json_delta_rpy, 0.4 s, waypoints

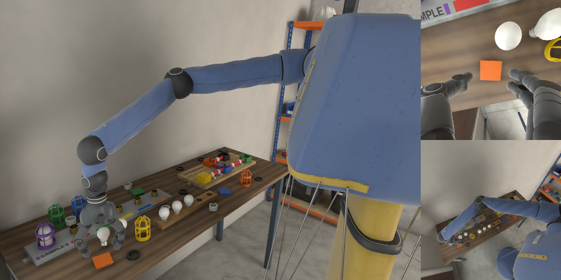R 756 267 67, 0 -1 -100, -69 -72 1, 74, tips 0 -49 177, 15 47 178, -15 47 178. Base. Camera 239 964 744, 21 -92 -32, -97 -23 5

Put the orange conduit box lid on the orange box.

{"arm": {"position": {"x": 1.0, "y": -2.6, "z": -46.8}, "rotation": {"roll": 0.3, "pitch": -0.6, "yaw": 0.8}, "thumb": {"thumb_x": 0.0, "thumb_y": -0.3, "thumb_z": -0.1}, "index": {"index_x": 0.0, "index_y": 0.4, "index_z": 0.0}, "middle": {"middle_x": 0.0, "middle_y": 0.4, "middle_z": 0.0}}}
